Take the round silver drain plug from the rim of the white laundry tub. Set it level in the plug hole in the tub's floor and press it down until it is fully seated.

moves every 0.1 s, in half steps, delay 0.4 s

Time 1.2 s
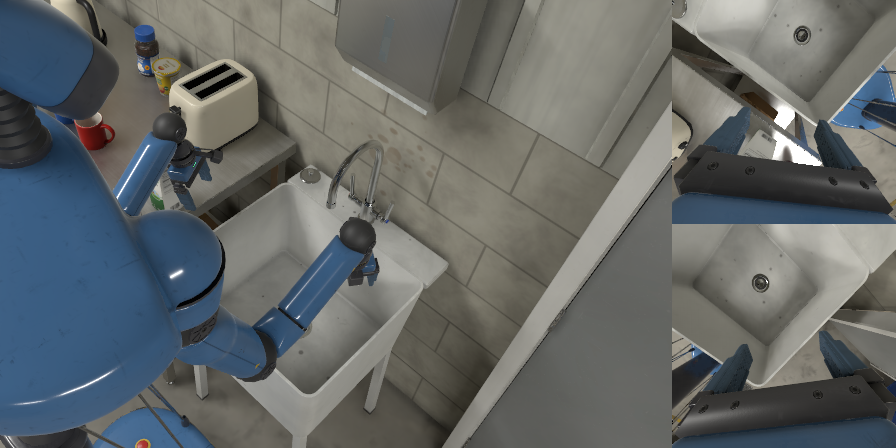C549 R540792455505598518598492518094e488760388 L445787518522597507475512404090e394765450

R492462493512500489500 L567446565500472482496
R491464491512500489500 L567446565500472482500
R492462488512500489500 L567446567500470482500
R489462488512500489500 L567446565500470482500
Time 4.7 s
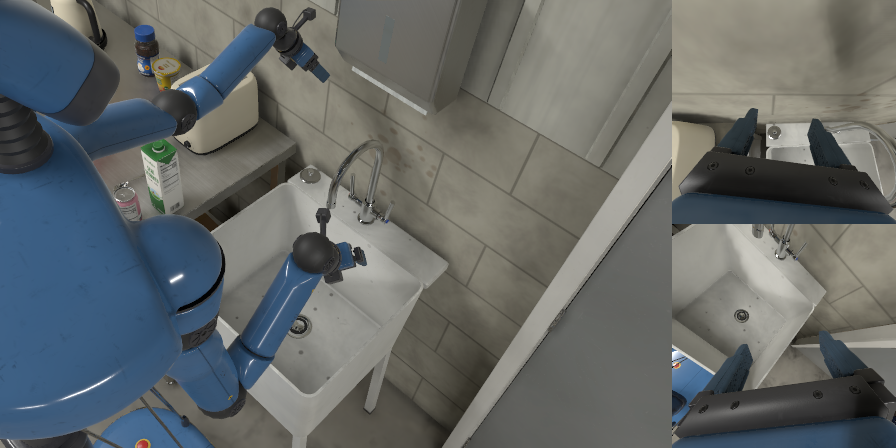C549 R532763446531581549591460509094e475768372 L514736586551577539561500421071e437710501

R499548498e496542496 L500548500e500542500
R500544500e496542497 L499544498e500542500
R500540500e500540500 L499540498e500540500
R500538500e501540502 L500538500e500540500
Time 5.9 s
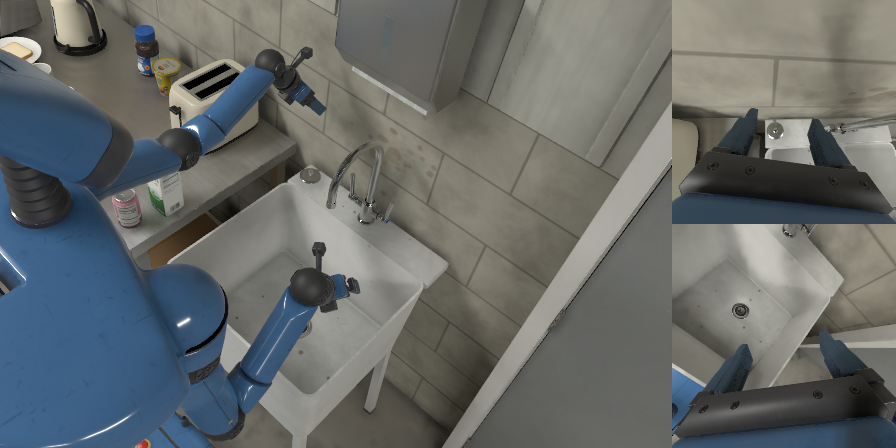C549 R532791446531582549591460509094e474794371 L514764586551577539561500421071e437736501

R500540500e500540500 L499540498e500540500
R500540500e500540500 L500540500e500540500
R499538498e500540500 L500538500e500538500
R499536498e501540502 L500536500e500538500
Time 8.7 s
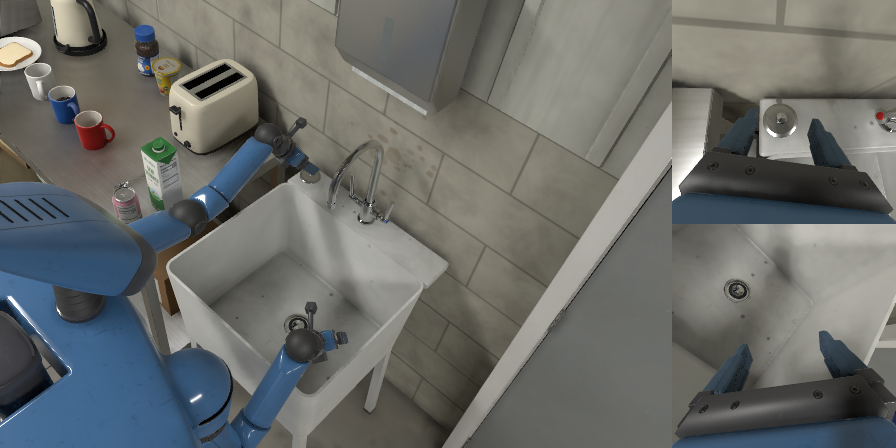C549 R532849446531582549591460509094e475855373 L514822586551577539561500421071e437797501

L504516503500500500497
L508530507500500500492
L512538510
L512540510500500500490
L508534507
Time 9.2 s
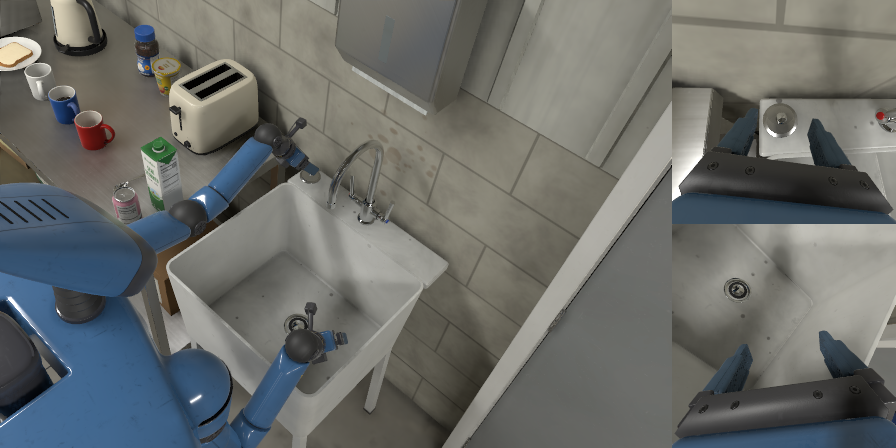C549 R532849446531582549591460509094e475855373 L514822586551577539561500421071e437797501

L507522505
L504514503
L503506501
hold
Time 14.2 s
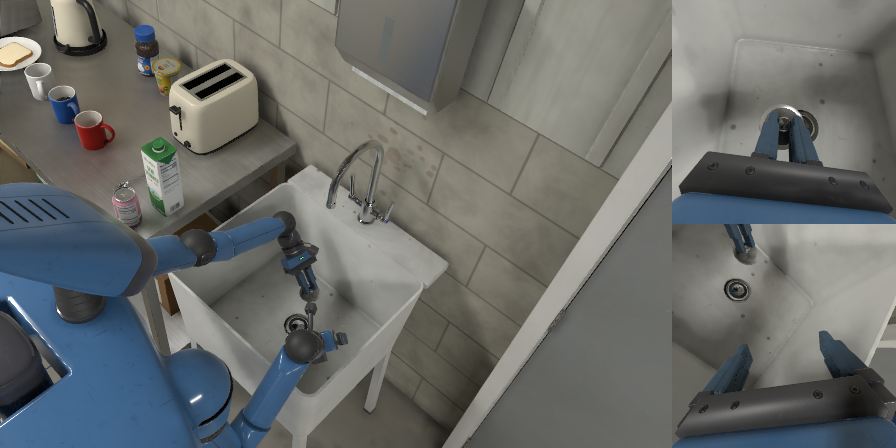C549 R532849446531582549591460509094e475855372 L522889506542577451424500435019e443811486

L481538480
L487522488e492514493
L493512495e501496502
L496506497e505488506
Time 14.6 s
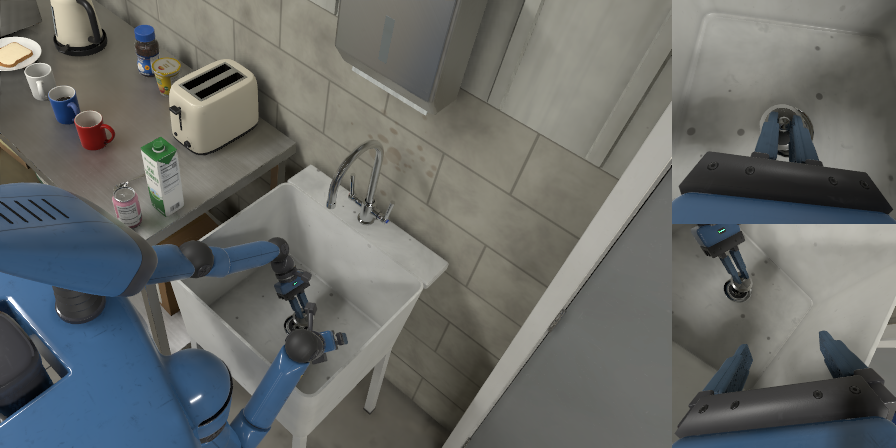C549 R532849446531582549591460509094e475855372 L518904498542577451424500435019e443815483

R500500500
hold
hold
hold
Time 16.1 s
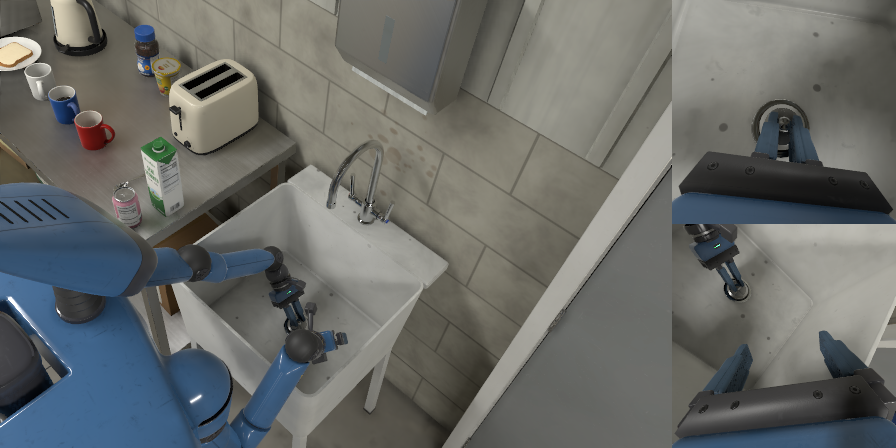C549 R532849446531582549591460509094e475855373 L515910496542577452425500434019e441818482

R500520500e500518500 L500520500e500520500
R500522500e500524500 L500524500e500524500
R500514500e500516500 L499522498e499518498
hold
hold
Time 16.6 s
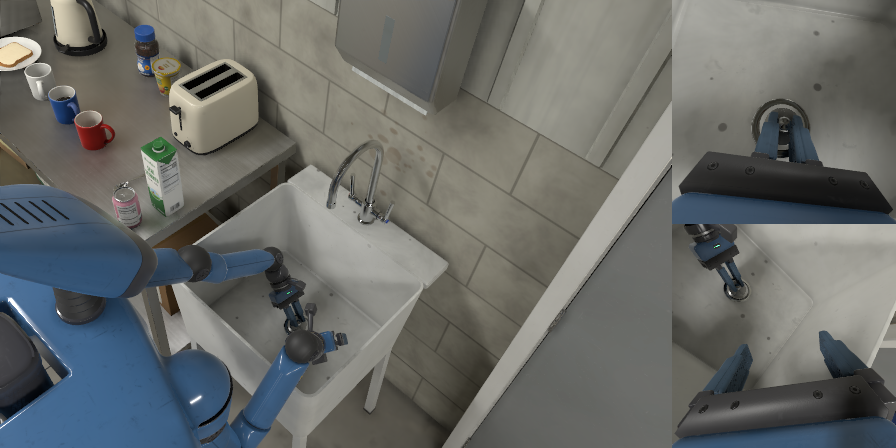C549 R532851446531581549591460509094e475856373 L515911496542577452425500434019e441819482

hold
hold
hold
R504498504 L499518498
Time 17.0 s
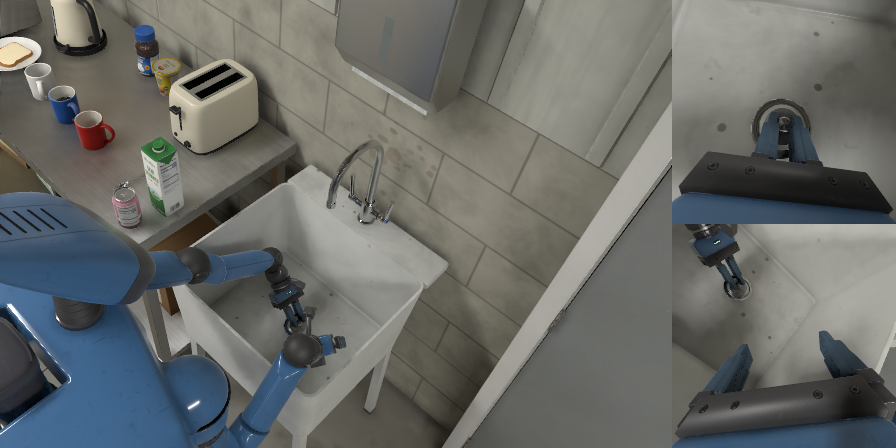C549 R531853445531581549591459509094e475859372 L515911496543576451425500434019e441821483

R504490504e500486500 L499508498e499492494
R504484503e499480498 L499500498e499486494
R501488502e497484499 L499498498e500488496
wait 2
R500500500 L500498500
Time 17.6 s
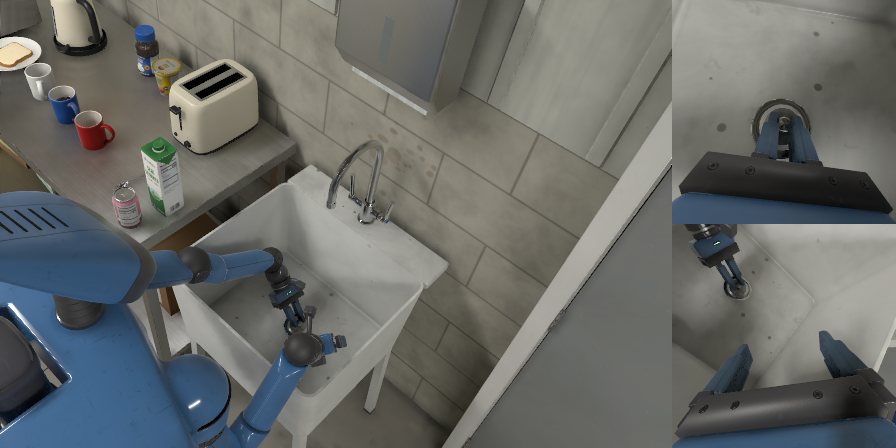C549 R532852445531581549591460509094e475858373 L515911496543576451425500434019e442820483

hold
L500498500500500500536
hold
R499500498
hold
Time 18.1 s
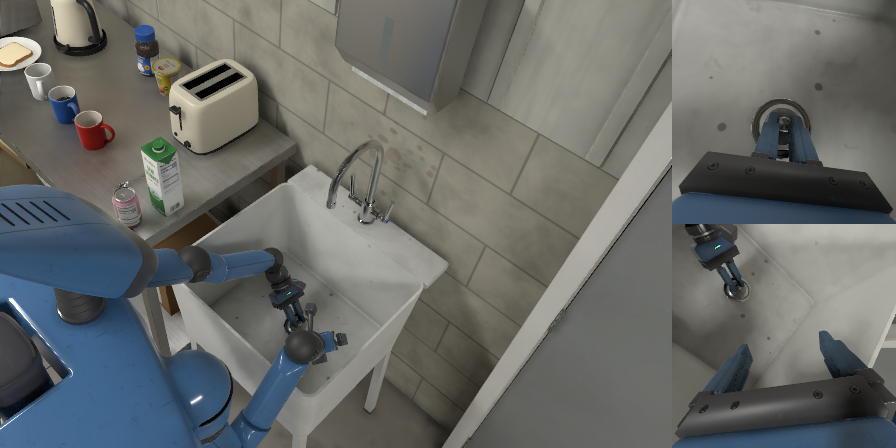C549 R532850446531582549591460509094e475856373 L515911496542577452425500434019e441819482

L499498498
hold
L500500500500500500508
L502492504e496506497
L509480509500500500514e496506497
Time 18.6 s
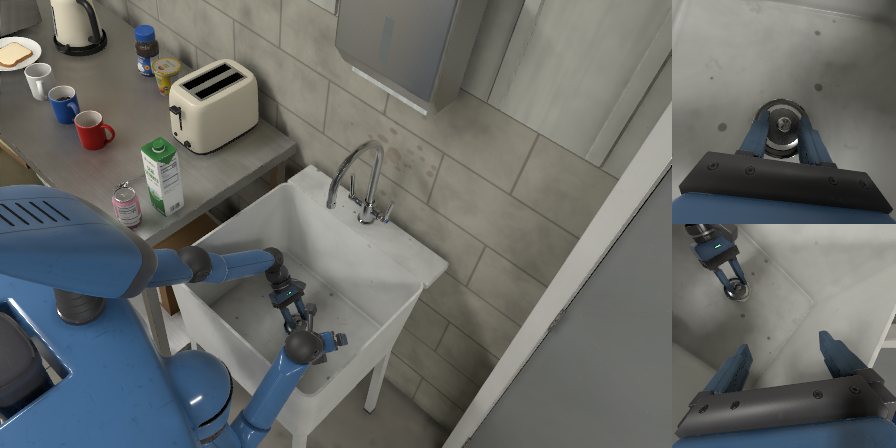C549 R532850446531581549591460509094e475856372 L516911496542577452425500434054e441819482

L516466514
L524450521500500500504
R500498500 L531436525
L534426528e521456519
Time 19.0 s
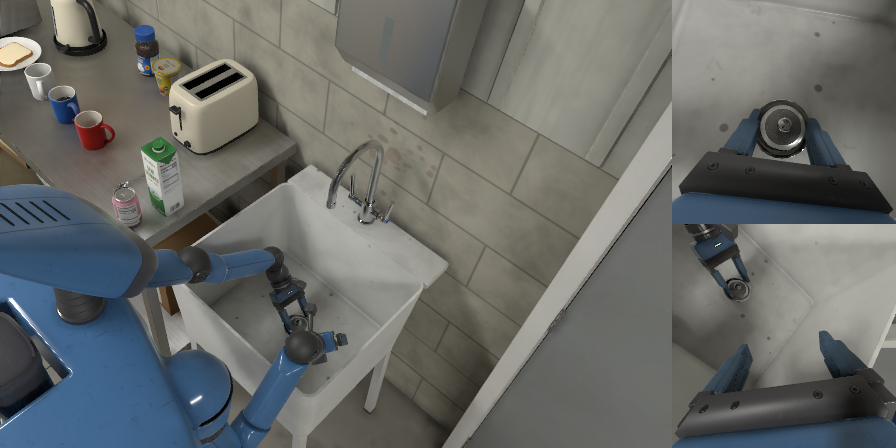C549 R532850446531581549591460509094e475856372 L516910497542577452425500434069e441819482

L532420528
L531418527
L528422524
L526424520
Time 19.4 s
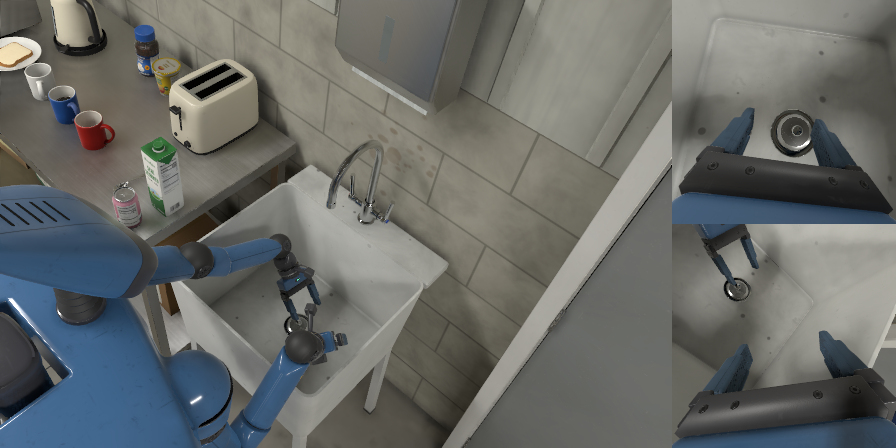C549 R532850446531582549591460509094e475856373 L522898502542577452425500434080e443817483

L520436517
L513456512
L506474508
L501490502
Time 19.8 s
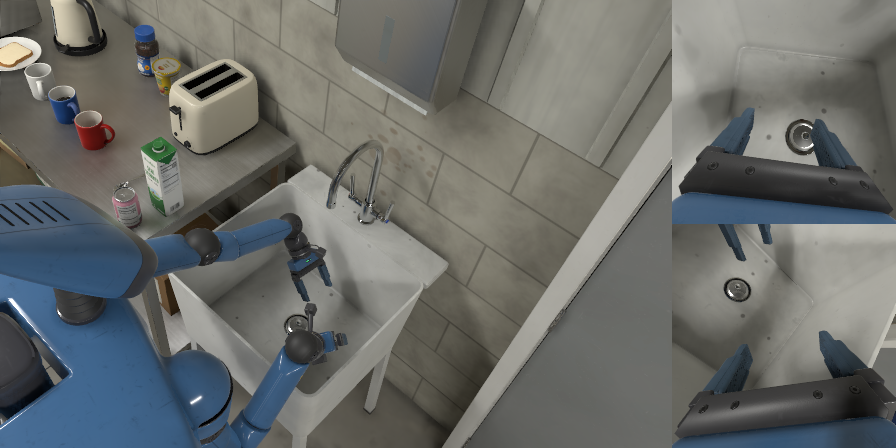C549 R532850446531581549591460509094e475856373 L529880508543577452425500434080e447807487

hold
hold
hold
hold
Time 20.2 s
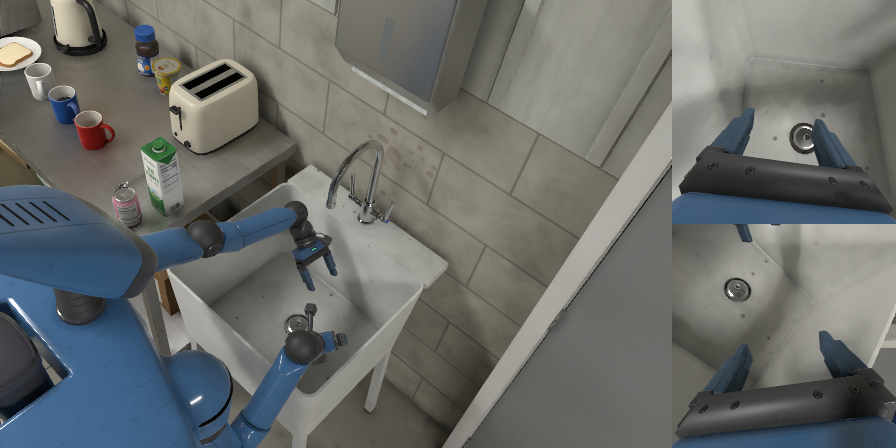C549 R532850446531581549591460509094e475856373 L531872510542577452425500434080e449800489

hold
hold
hold
hold
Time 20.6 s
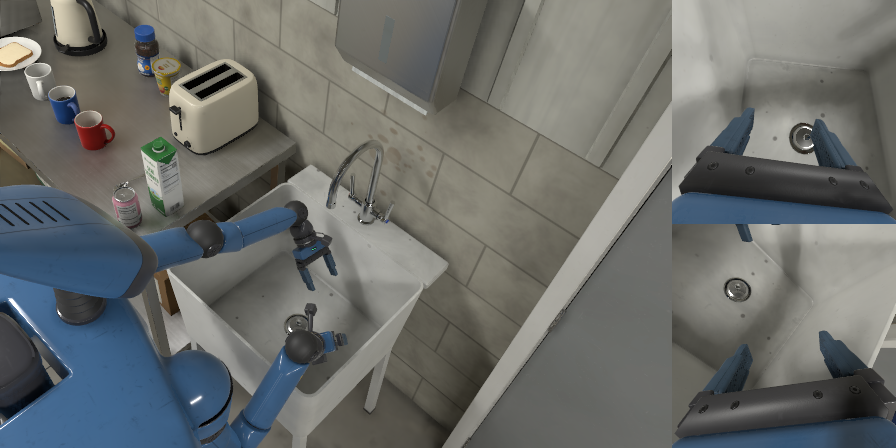C549 R532850446531582549591460509094e475856373 L531872510542577452425500434080e449800489

hold
hold
hold
hold
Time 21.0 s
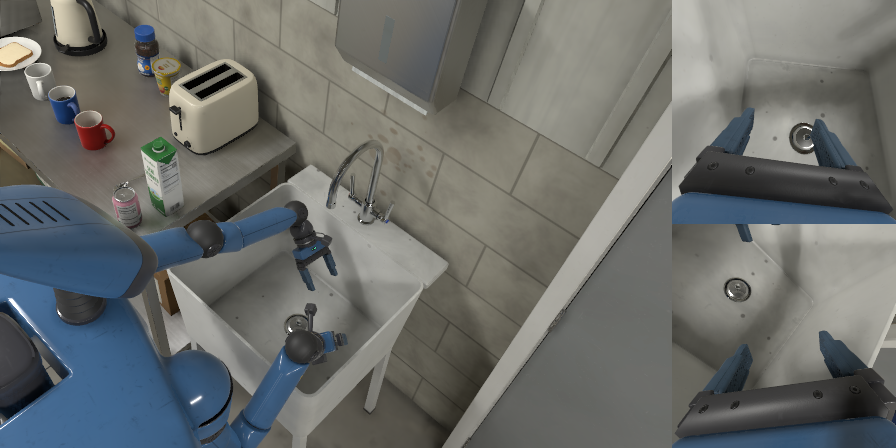C549 R532850446531582549591460509094e475856373 L531872510542577452425500434080e449800489

done
